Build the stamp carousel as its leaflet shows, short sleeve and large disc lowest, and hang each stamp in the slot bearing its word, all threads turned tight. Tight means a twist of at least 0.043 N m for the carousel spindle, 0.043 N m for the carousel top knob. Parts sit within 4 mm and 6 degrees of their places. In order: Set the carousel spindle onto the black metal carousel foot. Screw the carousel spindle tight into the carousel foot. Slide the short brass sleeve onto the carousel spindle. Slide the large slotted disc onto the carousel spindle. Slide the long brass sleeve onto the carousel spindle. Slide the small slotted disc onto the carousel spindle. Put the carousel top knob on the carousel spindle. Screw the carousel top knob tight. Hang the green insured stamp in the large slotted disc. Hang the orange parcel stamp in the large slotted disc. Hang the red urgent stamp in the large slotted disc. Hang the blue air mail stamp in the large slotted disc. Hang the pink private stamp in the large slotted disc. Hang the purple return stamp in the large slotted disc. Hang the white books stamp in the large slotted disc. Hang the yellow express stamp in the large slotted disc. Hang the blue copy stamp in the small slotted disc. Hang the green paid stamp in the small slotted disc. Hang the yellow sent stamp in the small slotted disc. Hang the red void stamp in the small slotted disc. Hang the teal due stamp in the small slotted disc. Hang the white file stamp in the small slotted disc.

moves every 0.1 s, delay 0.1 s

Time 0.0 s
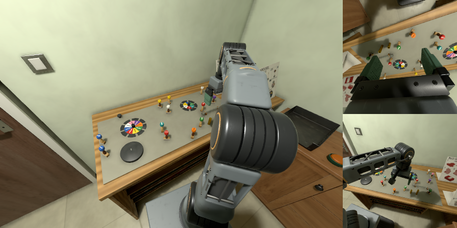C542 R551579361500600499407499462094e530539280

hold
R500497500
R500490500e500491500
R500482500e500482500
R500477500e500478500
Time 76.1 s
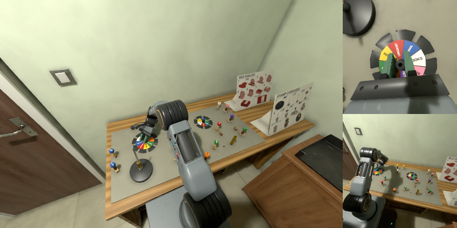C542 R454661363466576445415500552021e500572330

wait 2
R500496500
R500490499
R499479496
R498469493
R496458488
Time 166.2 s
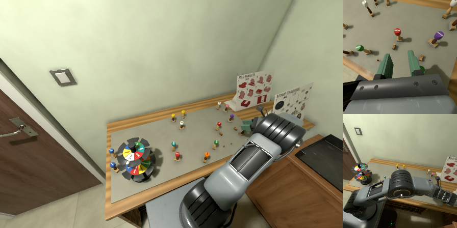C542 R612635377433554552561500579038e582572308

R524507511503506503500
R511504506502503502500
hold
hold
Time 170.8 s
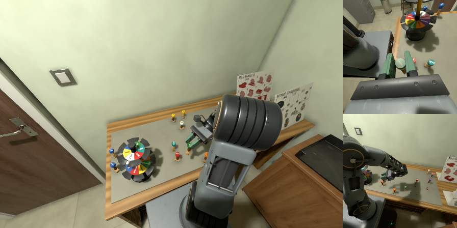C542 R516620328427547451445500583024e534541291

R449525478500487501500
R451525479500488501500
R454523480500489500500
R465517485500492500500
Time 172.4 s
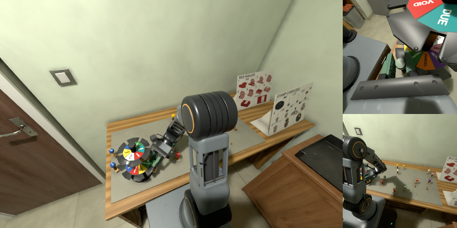C542 R476636313445547431422500563024e520544299

R493504502
R498504501500500500514
R500503500
hold
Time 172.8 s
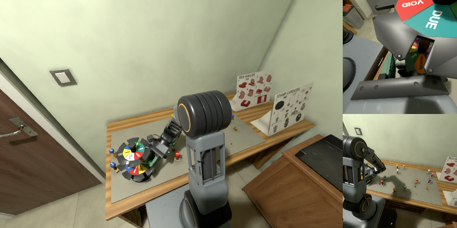C542 R473637314445547431422500563024e518545301

hold
hold
hold
hold
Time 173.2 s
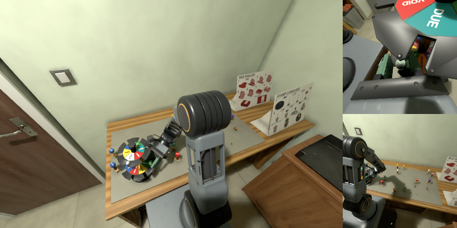C542 R473637314445547431422500563038e518545301

hold
R503498503
R507495507500501500500
R514491512500502500500
R522488514501505500500
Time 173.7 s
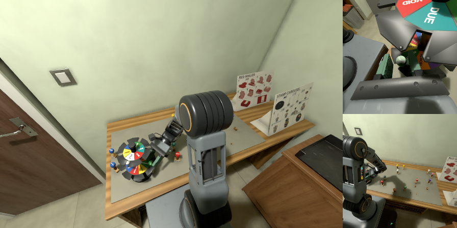C542 R476636316444547432423500564038e518544301

R535486514502510498500
R546486513502514497500
R553491512503517497500
R557497511503519496500
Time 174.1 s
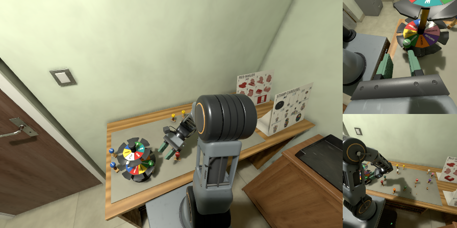C542 R492630323434551444435500576038e526542295

R559505510502519496500
R559512510502519496500
R558514511502520495500
R559514511501520494500
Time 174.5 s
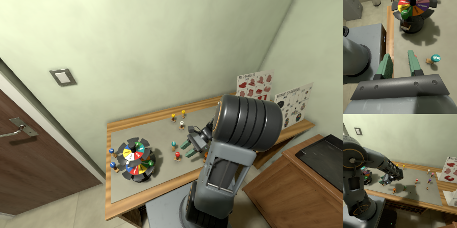C542 R518633327424556468461499592038e534541291

R558514511501521494500
R554513512501520495500
R541509509501516496500
R526506506500511496500
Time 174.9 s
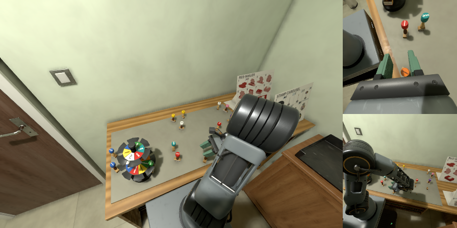C542 R542638332422562492490500599038e544543293

R512503503
R504501502500502499500
hold
hold
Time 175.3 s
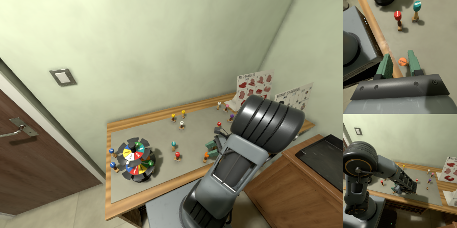C542 R547639334423564498498500600038e547544293

R498507500500499500500
R496514501
R495518501
R496519500
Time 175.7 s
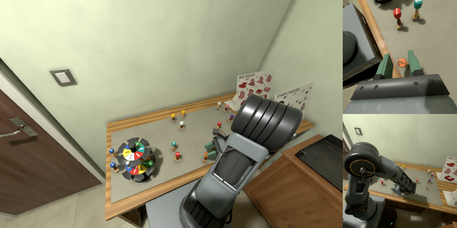C542 R546643334423564498497500600038e549545295

R498516500
R499511500
hold
R500501500
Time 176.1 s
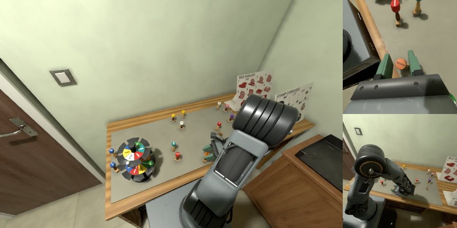C542 R545649334423564498497500600038e552547299

R500500501500500500462
hold
hold
hold
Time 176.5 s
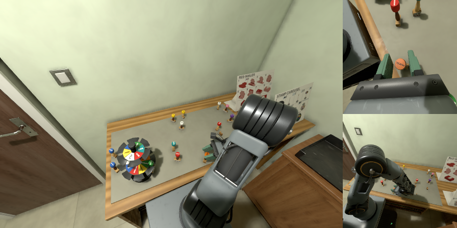C542 R545649334423564498497500600038e552547299

hold
hold
hold
hold
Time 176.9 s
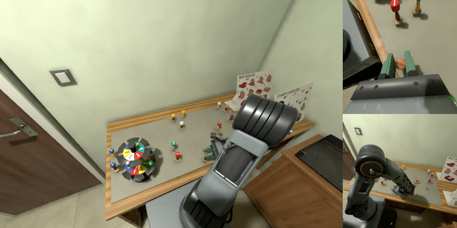C542 R545649334423564498497500600024e552547299

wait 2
R500496500
R499490500500499500500
R491481499500495499500
R481474500500489499500
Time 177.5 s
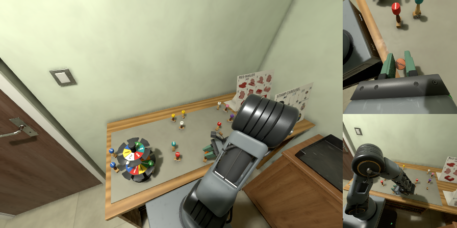C542 R545646334423564496495500600024e551546298

R468468500500483500500
R457466501500478501500
R450469500500475501500
R447473499500474500500
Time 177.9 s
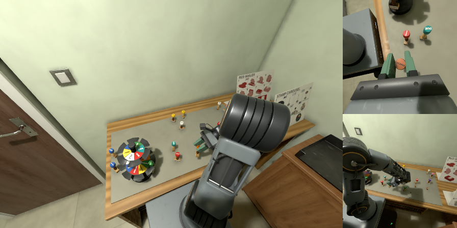C542 R529632334428565475467500595024e539542292

R444480498500473501500
R442488497500473501500
R443499497500474501500
R445510497499475501500
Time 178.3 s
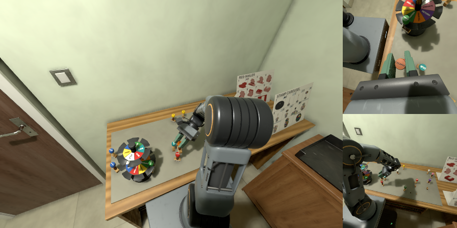C542 R505625333444565449432500573024e530540290

R448520498499477501500
R453525499500480501500
R464521499501485501500
R477515499500490501500
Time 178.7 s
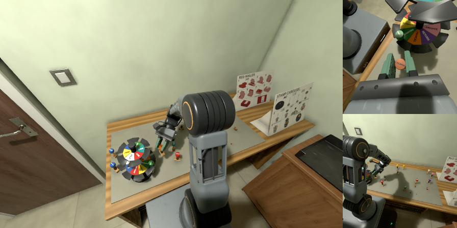C542 R483633331464564432412500547024e520545302

R489508500500495500500
hold
hold
hold
